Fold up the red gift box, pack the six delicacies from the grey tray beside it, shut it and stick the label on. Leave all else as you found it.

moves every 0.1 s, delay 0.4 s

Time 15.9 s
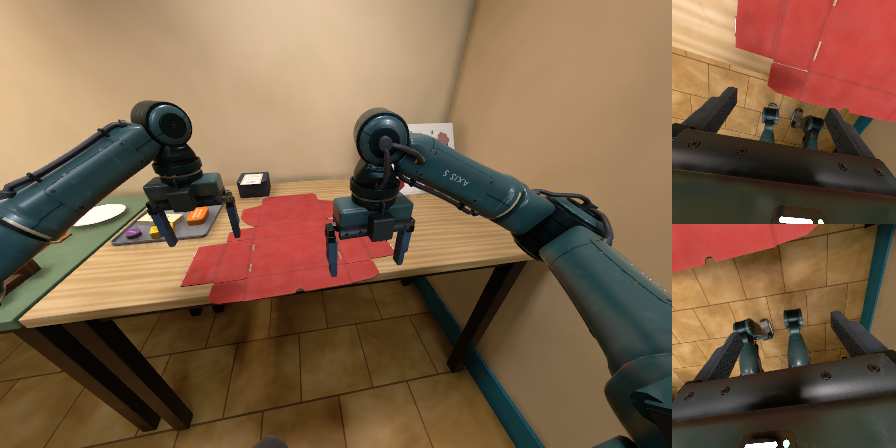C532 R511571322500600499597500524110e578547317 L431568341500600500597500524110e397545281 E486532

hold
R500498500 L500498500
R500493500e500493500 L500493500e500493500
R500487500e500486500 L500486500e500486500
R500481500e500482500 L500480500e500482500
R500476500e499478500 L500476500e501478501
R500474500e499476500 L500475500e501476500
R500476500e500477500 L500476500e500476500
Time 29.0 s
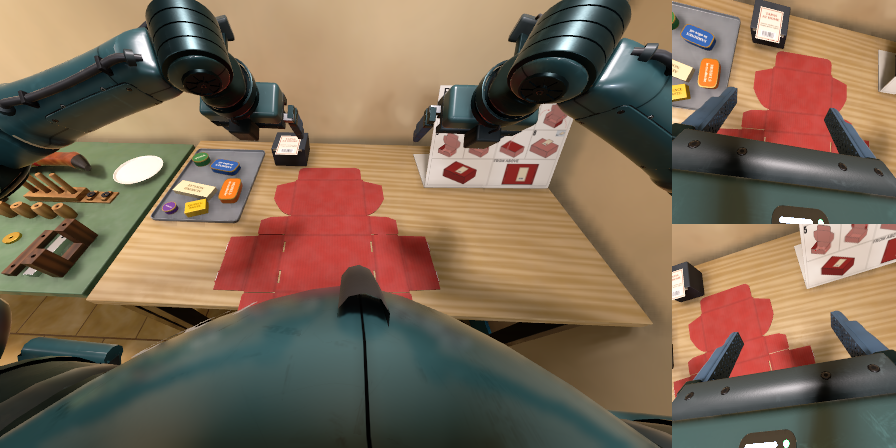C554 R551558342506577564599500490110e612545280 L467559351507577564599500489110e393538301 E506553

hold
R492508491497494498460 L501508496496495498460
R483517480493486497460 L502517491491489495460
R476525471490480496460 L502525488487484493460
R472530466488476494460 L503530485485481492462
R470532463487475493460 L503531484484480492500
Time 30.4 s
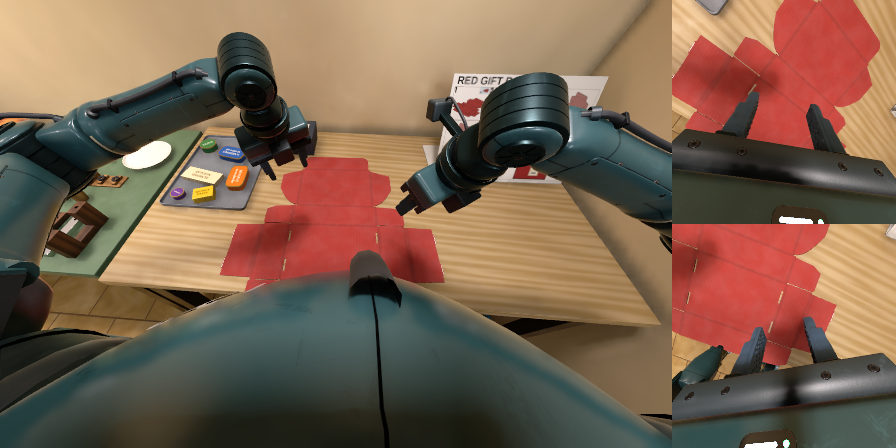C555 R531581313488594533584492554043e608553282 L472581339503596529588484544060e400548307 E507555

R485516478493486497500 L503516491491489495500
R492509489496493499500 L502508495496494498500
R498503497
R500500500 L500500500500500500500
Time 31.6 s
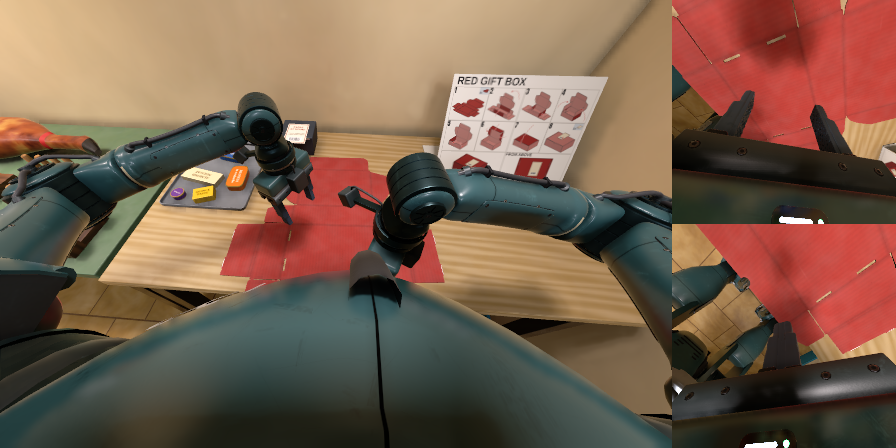C555 R515599291491600500546504589000e593562290 L477602329516599499554492584075e400561302 E507555

L518531497497484495500
R500500500 L506522499
L500518500
L499517500
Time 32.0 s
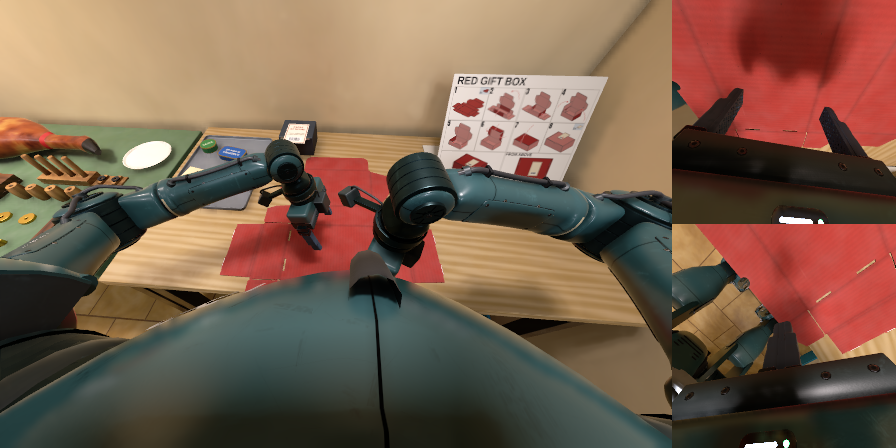C555 R515599291491600500546504589000e593562290 L491620327529596497518498598096e406573300 E507555

L500511500
L500511500500500500500
hold
hold
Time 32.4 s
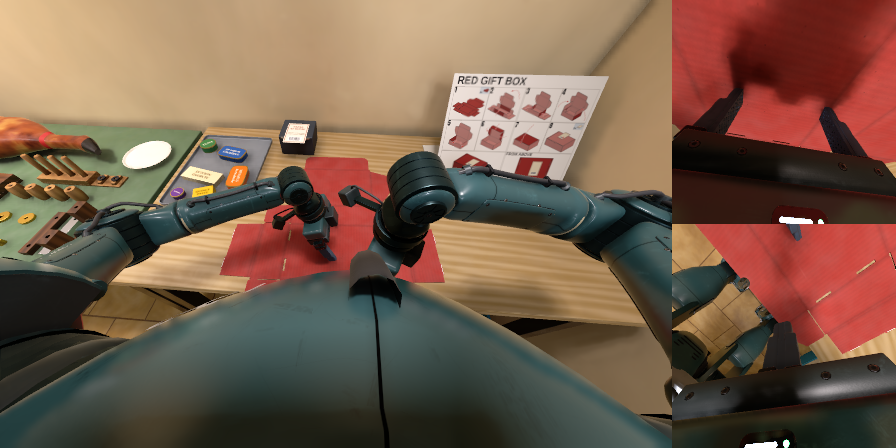C555 R515599291491600500546504589000e593562290 L495630326534594499503500600096e408579297 E507555

R500503501500498500500 L506509501500501501500
R499507501500496499500 L513507502500502501500
R498511501499494498500 L521507505500503500500
R498512500499493498500 L523507509500503500500
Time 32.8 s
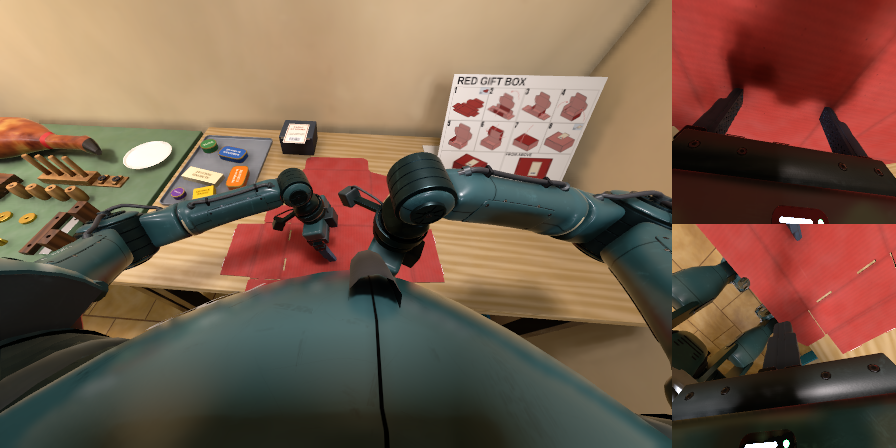C555 R515599291491600501546503589000e593562290 L496631327535594499504500600096e408580297 E507555

R498512500499493499500 L522507513500504500500
R497513501499492499500 L520507517500504499500
R497513501500492498500 L515507519500503500500
R497512500500492498500 L511507521500503500500
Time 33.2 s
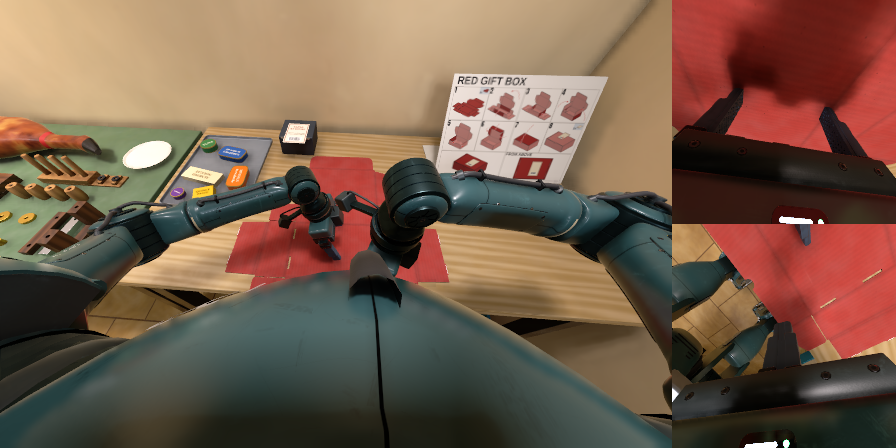C555 R514602291493600500541503591000e592562290 L500630328534594498506500600096e413580299 E507555

R498512501499493499500 L507507519500503500500
R498513501499493499500 L503506515e509495505
R497513501500492498500 L500499509
R497512501500493498500 L499492506
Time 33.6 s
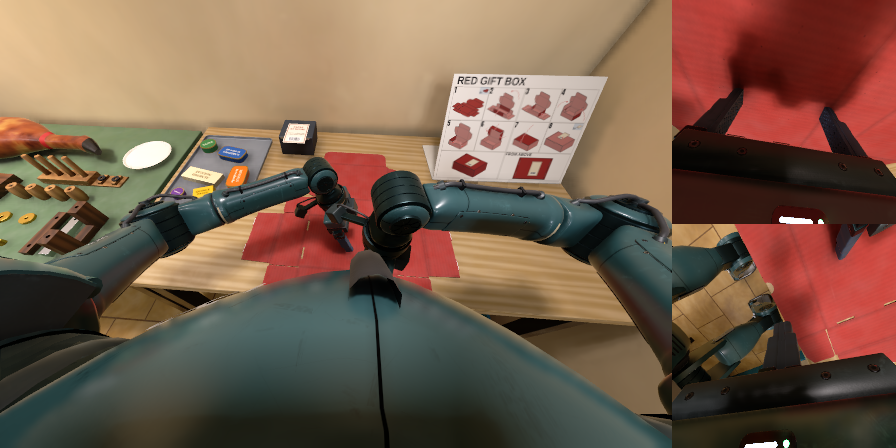C555 R513607290495600498530503595000e590564291 L508630335534594496511500599096e422580303 E507555

R498510500499494499500 L501485517
R499507499500496499500 L502483527500499500500
R499504500500498499500 L502490520
L500497507
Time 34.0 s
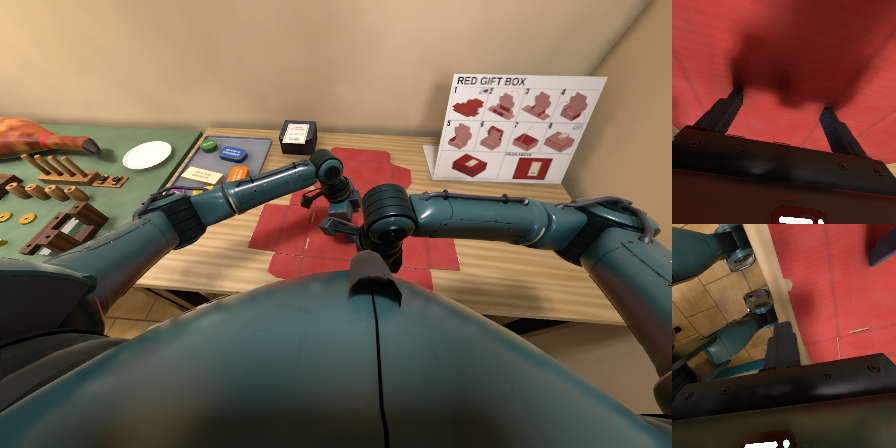C555 R512613290498600497519503598000e588566291 L510631340534594495513500599096e426578305 E507555

hold
hold
R500522497 L500500499500500500460
R499542494 L499502497500500500460
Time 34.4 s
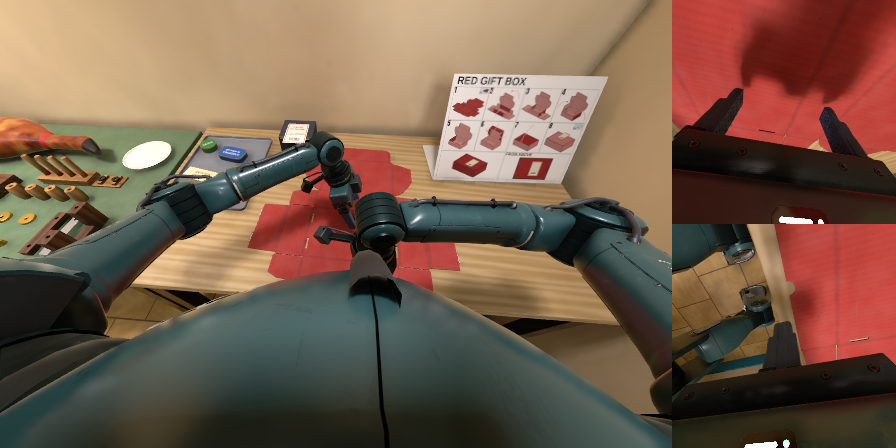C555 R511616290500600496513503599000e586567291 L511625348534594495512500599096e430574308 E507555

R500539494 L499508497500500500460
R500524498e502508495 L500514499500500500460
R500517500e501504498 L500518500
R500516500 L500518500
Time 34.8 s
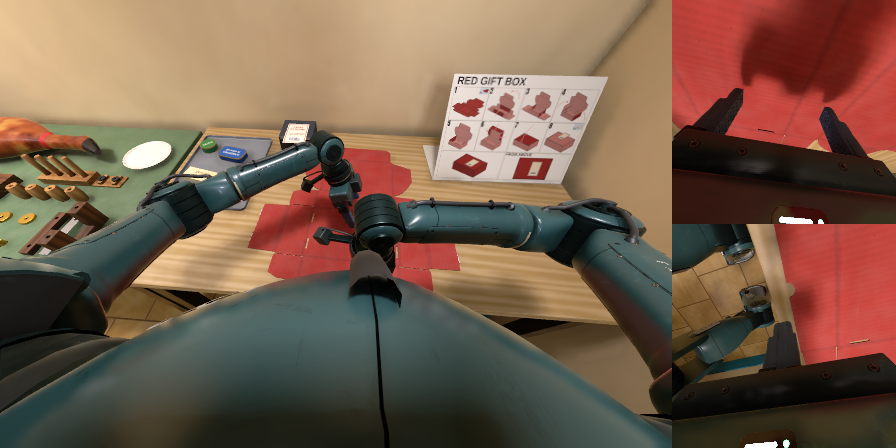C555 R511620290500600496513504599000e586568290 L511625348534594495512500599096e430574308 E507555

R500510500 L500511500
L500509499500500501500
hold
hold
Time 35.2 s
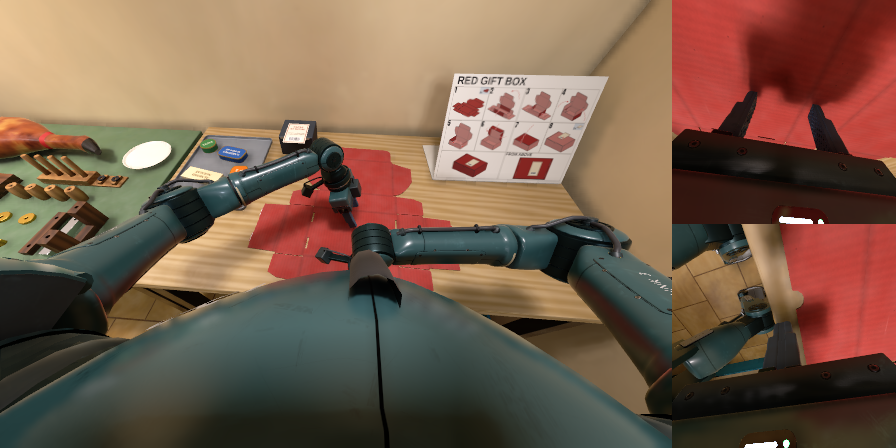C555 R511632288500600496513504599000e586573288 L511630348534594495512500599060e430576307 E507555

R500503503
R501500506
R501500511
R501499513
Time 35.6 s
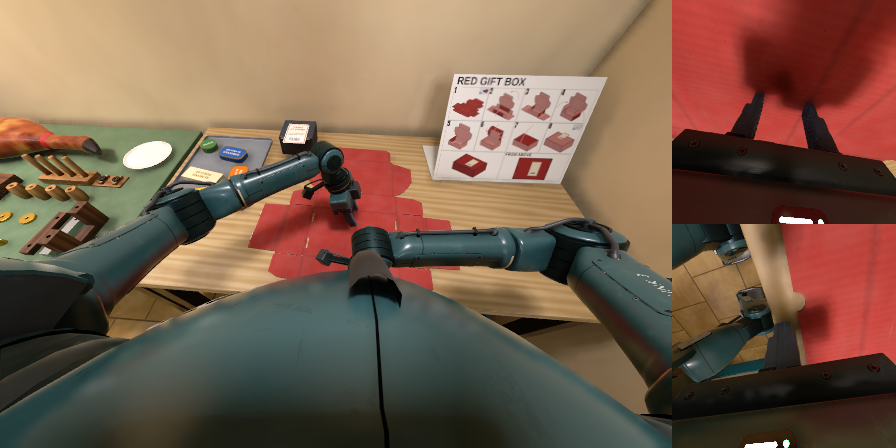C555 R511633289500600497513503599000e586574288 L511630348534594496512500599048e431577307 E507555

R501499510
R500498506
R500495505
R500492505
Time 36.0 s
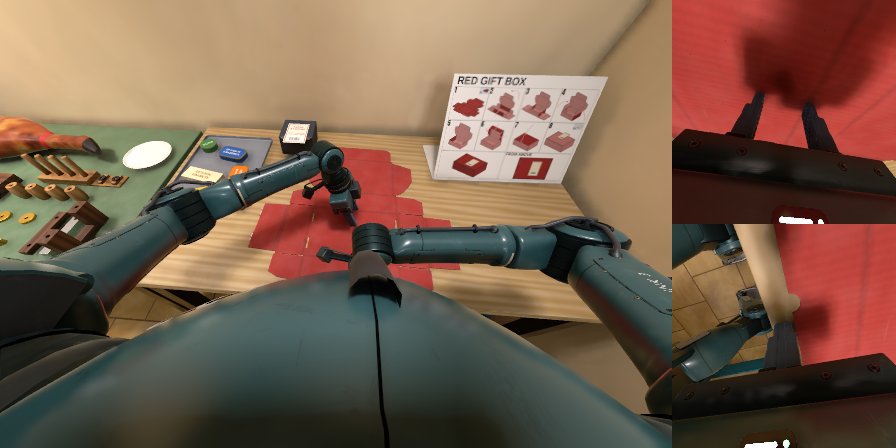C555 R511633290500600496513504599000e586573288 L511630348534594496512500599048e431577307 E507555

R500490505
R500488506
R501486508
R501484509502500501500
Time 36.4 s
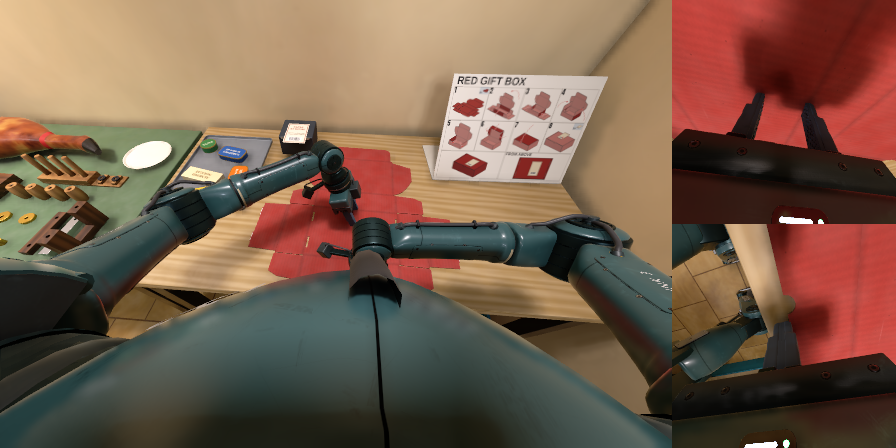C555 R512632292500600495512505599000e586573288 L511630348534594496512500599048e431576307 E507555

R501483511503500501500
R501483514505500500500
R502482521508500499500
R502482527510501499500
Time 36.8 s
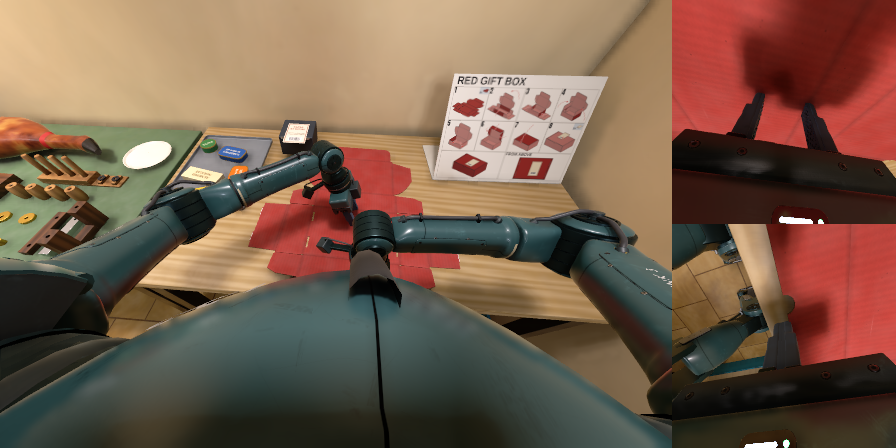C555 R512628293500600495512505599000e587571289 L511630348534594496512500599047e431576307 E507555

R503487533510501499500
R504495536509500499500
R504504537508500500500
R504509534507500500500
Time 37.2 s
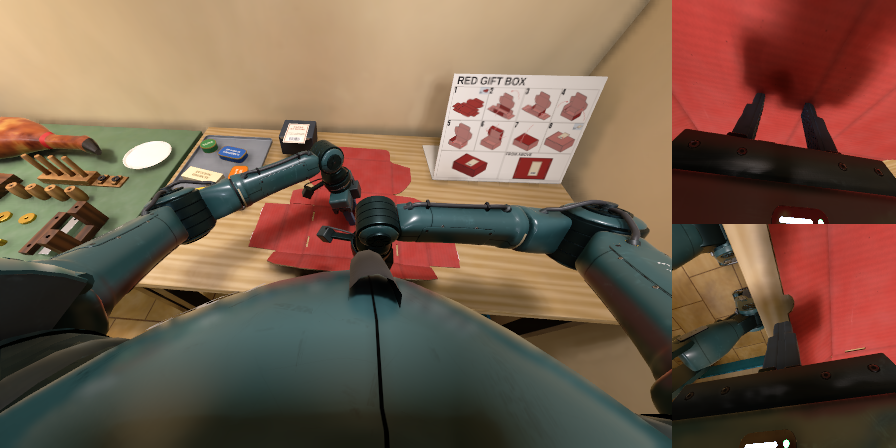C555 R512621297500600500512500599000e587567291 L511630349534594496512499599047e431576307 E507555

R504513531506501499500 L499509497
R504516527505501499500
R504517519504500499500
R503513512
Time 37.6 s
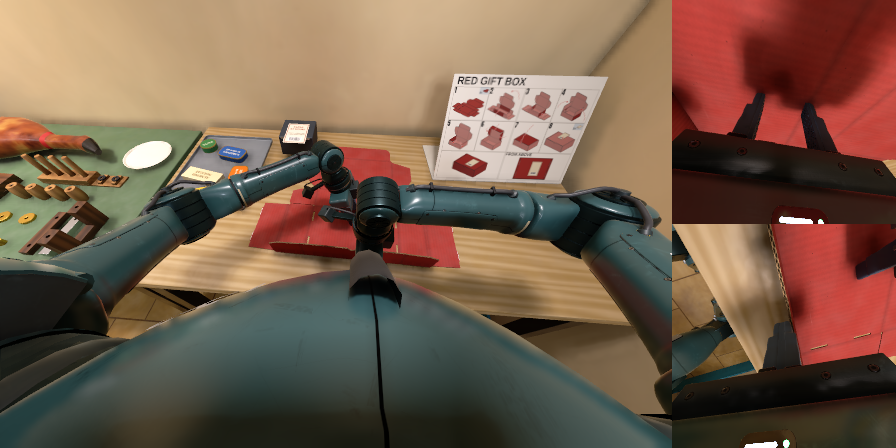C555 R514618310502599512512488599000e587563293 L511630349534594496512499599047e431576307 E507555

R502500503e500497501
R501488498e502491503
R501480496
R501477494499503502500
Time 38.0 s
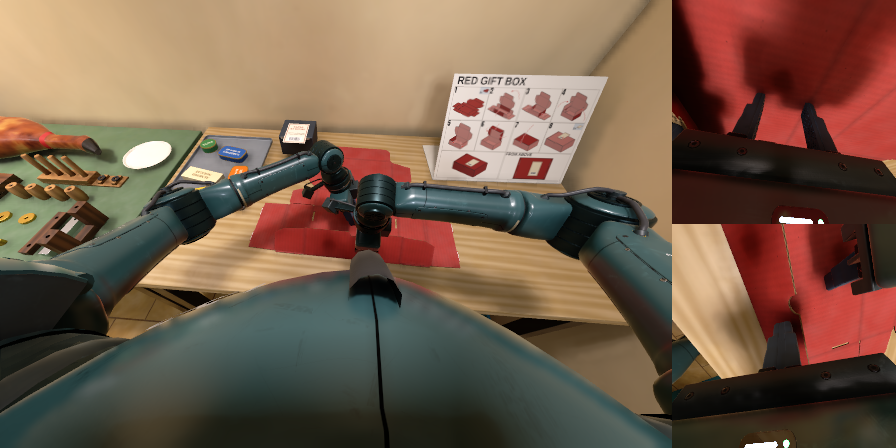C555 R515623321502598520512480597000e587564293 L511630349535594496512499599047e431576307 E507555

R508477494495516512500 L499503497
R516479493491531521500 L498495497
R520484492491539522500 L493481497500500503500
R520487492491541517500 L487466497501500504500e487483507
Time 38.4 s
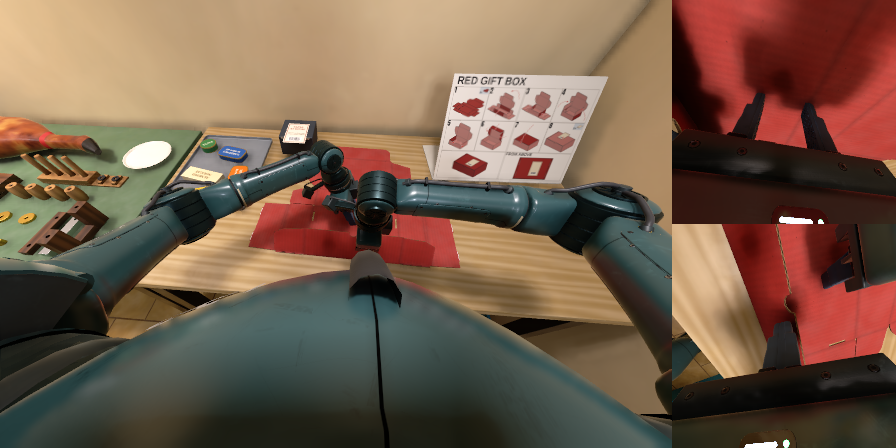C555 R515619320503598520512480597000e587561293 L511630349535594496512499599047e431576307 E507555

R519491493490543510500 L483462497501500505500e485480508
R519495493489545503500 L481464496500500505500
R519498492489546499500 L478468491500500505500
R519499492489547499500e506500494 L473474486501500506500
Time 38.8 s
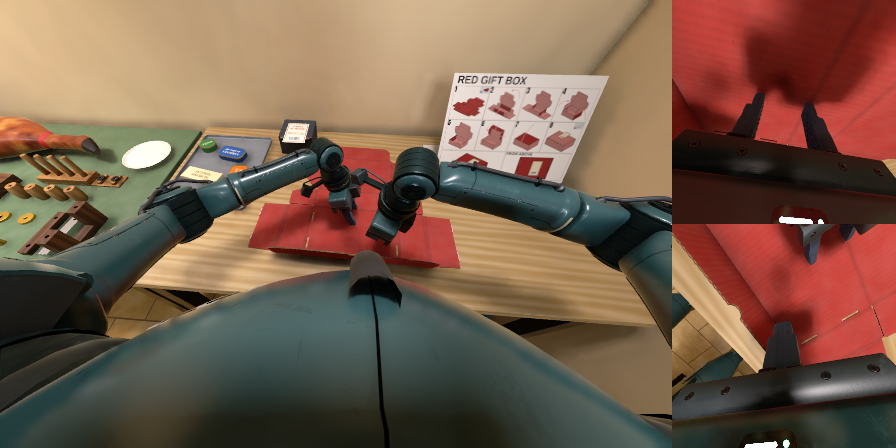C555 R520610317485598513552497586000e599563285 L509627347533594496512500599047e429575307 E507555

R519500491488547499500 L469485481501500507500
R519500491489546499500 L467494477500500507500
R518501491492546499500 L467499475500500506500
R518501492495548498500 L466501474500500506500
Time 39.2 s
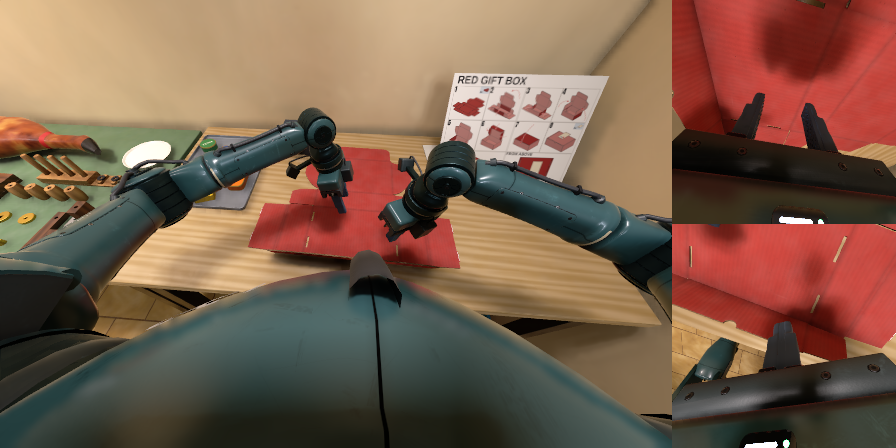C555 R529607313485598509593511534000e605564279 L501611345526597497512500599047e422568310 E507555

R517501492496548498500 L466502474500500506500
R517502492497548498500 L466502474500500506500e471494485
R517503492497547498500 L466501474500501506500
R517503491497548498500 L466501474500501506500
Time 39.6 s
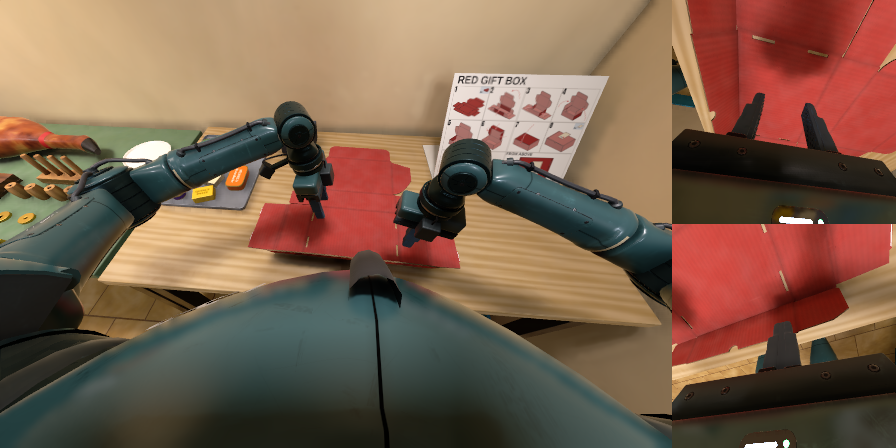C555 R537607310490599502593510464000e608565275 L487607335516599499512499599047e410566306 E507555

R517503491497548497500e507502489 L467502474500500506500
R516502492497544497500 L469501476500500506500
R510501495499527499500 L480501485
R503501498500510500500
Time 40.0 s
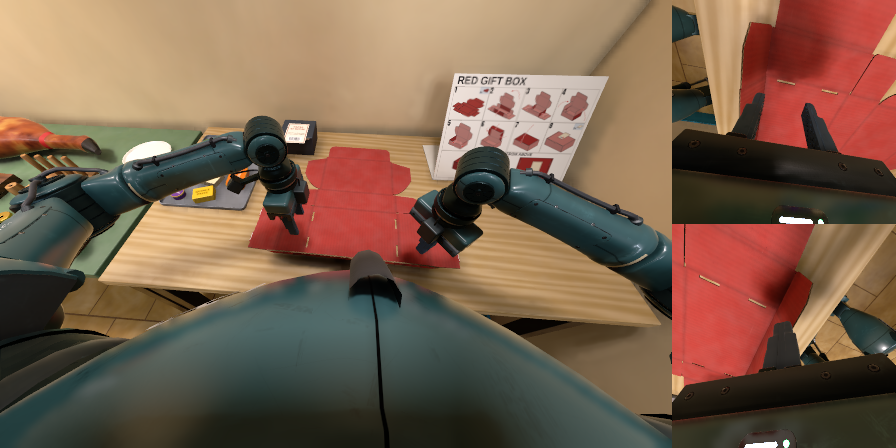C555 R545608306496600502546504411000e612568269 L472607324508600500512499599047e398564300 E507555

hold
hold
R502505500500499500540 L499505499500499500500
R505510499500499500540 L499510498
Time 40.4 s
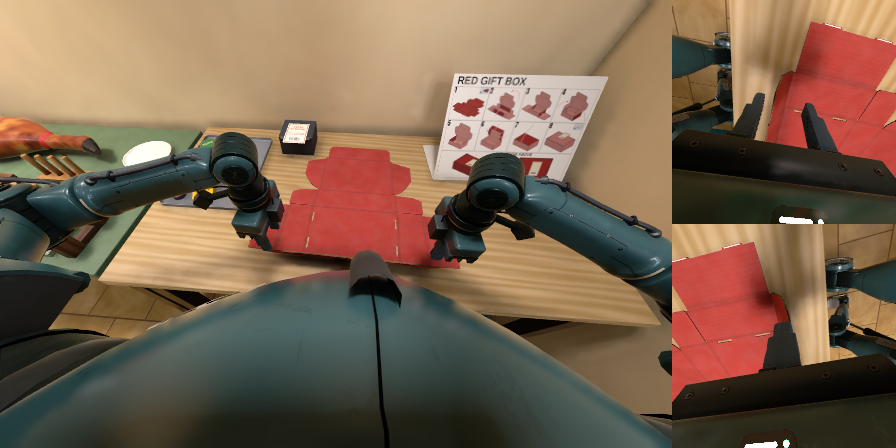C555 R551609303500600500489500401000e614568265 L460608315500600500513499599047e388561293 E507555

R506512499500499499540 L498512498
R505513499500499500535 L498513498
R502524500 L499524499500499500500
R501533500 L500533500
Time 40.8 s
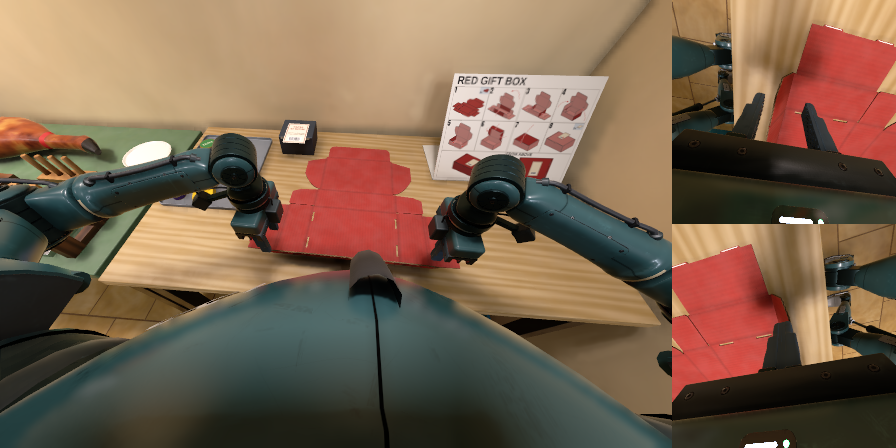C555 R551610303500600500488500401002e614569264 L460609314500600500512500599047e388562292 E507555

R500524500 L500524500
hold
hold
hold
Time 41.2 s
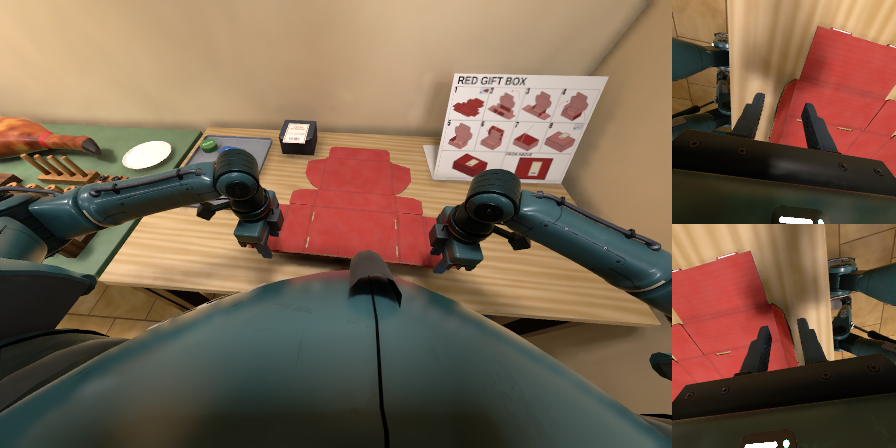C555 R553617302500600500489500401038e615570261 L459616314500600500511500599047e388564290 E507555

R500500500500500500460 L500500500500500500460
R500500500500500500460 L500500500500500500460
R500500500500500500460 L500500500500500500460
R500500500500500500466 L500500500500500500463
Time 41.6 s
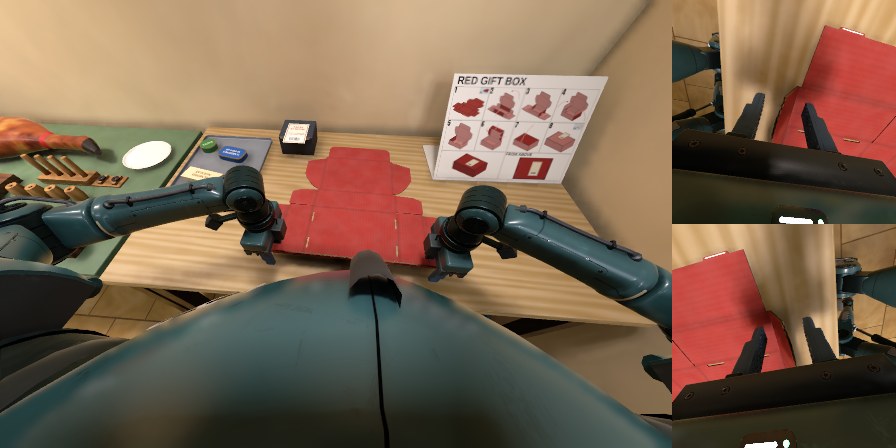C555 R553623302500600500489500401046e615572260 L459622314500600500511500599047e388566289 E507555

hold
hold
hold
hold
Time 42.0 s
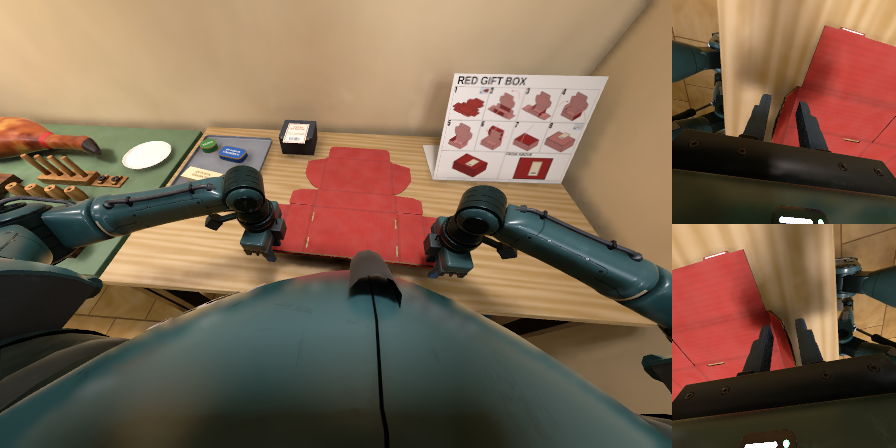C555 R553623302500600500489500401025e615572260 L459622314500600500511500599028e388566289 E507555

R500504499 L500502500
R501503504 L501502504
R501503509 L501502510
R502503513 L502502514
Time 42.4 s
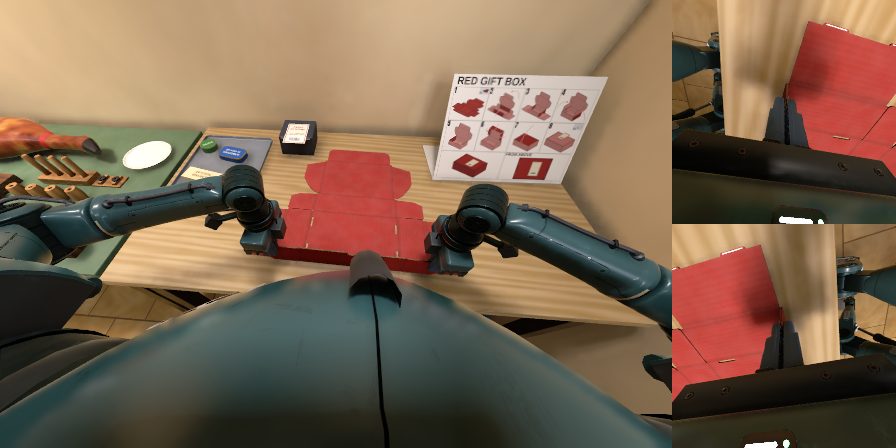C555 R553622303500600501488501401002e615572260 L459621314500600501511499599002e388566289 E507555

R501502514500499500500 L502502514500502500500
R501502514500490500500 L502502514500511500500
R500502515501478499500 L503502515500521500500e506495509
R498502519501468499500 L506502518500532500500e509494512
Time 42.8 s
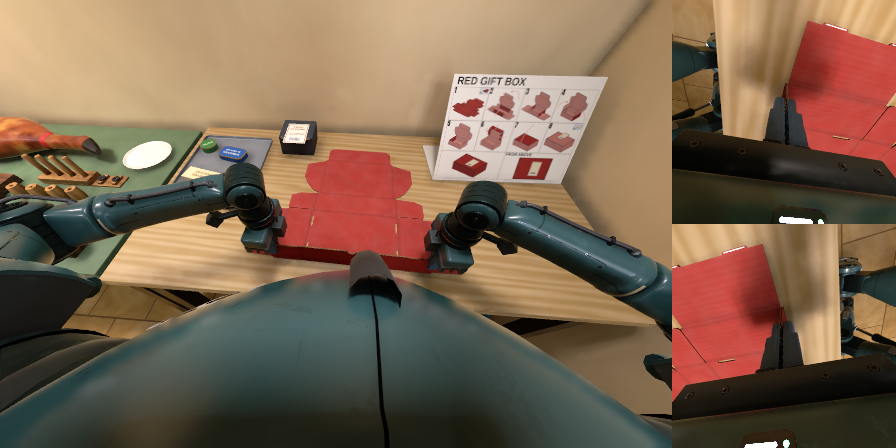C555 R553622305500600500489500401002e614572261 L459621316500600500511500599002e389566290 E507555

R495502522501461499500 L510502520500539500500e513496514
R491502522501457499500 L513502519501542500500e516497515
R488502520501456499500 L516502517501543500500
R485502517501456499500 L519502514501544501500
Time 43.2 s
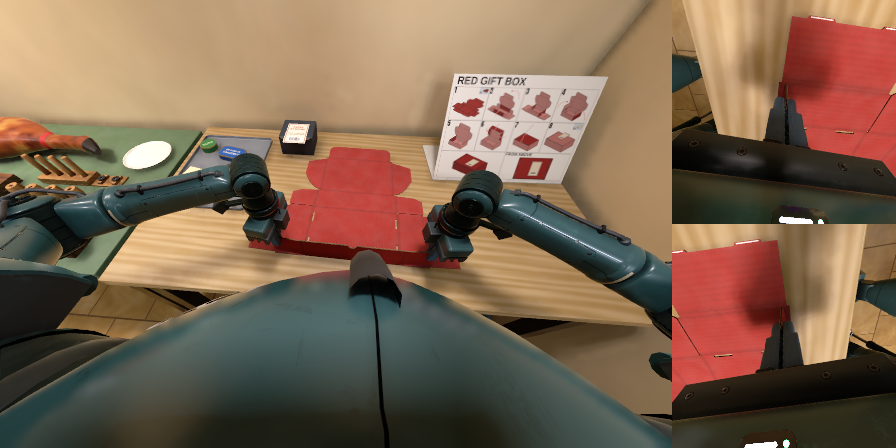C555 R554622310500600499505499400002e613571264 L460621322500600500528500596002e391565293 E507555

R483502515501456499500e487493519 L521502510501544501500
R481502511501456499500e487493518 L522502506500544500500
R479502508501456500500e487495516 L522502503500544500500
R478502504501456500500 L522502499500544501500
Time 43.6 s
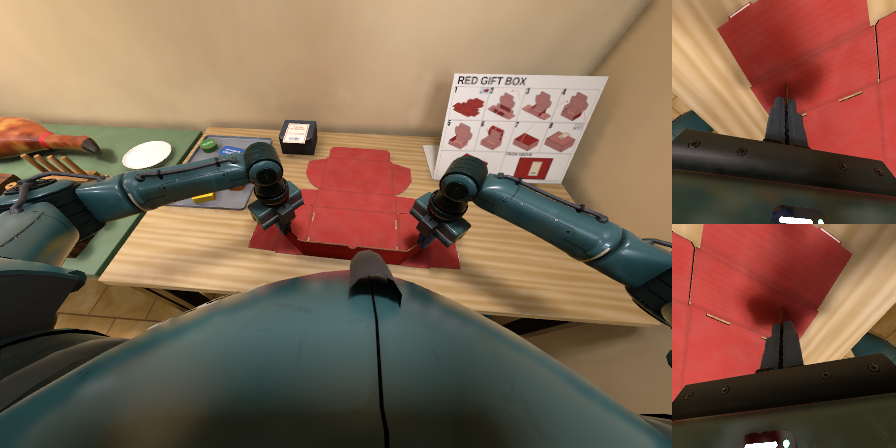C555 R550622319500600499562500421002e609569272 L465621329501600500578500563002e397564299 E507555

R478502501501456499500 L521502496500544501500
R479502497500456499500 L520502492500544500500
R480503494500455499500 L518502489500545500500
R482503490500455500500 L516502486500545501500e511494507
